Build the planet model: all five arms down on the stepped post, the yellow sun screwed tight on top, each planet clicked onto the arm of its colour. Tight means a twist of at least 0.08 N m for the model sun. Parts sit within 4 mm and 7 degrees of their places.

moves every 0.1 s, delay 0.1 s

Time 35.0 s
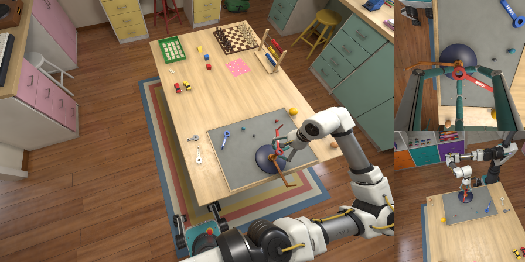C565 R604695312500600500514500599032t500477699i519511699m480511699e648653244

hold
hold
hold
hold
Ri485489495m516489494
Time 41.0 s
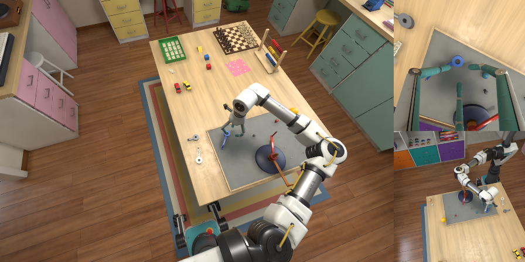C565 R548714351501600499598499520053t500467700i529516700m471517700e617648299

R492514506
hold
hold
hold
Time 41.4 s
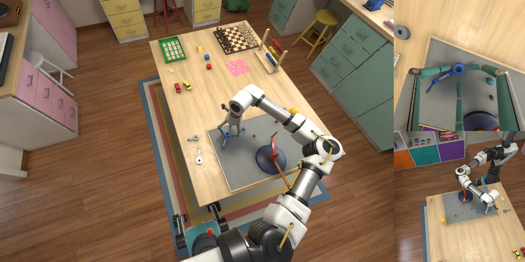C565 R546717351500600500599500515053t500467700i529516700m471517700e616648300

R499502500
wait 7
R499510500
R499518500
R499524500
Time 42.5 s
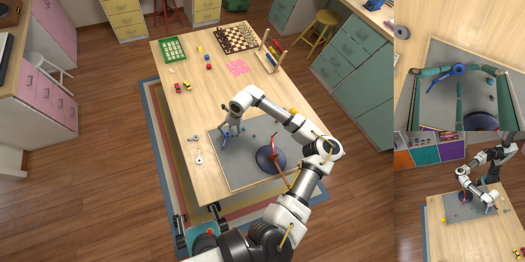C565 R546719351500600500599500515053t500467700i529516700m471517700e616649300

R498523501
R498516500
hold
hold
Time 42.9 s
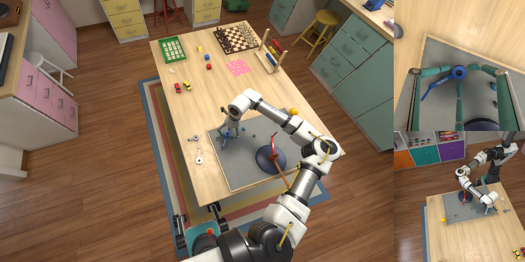C565 R546725351500600500599500515053t500467700i529516700m471517700e616650300

hold
R499502501
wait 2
Rt500503500i497499500m503498500
Rt500506500i495498500m505497500
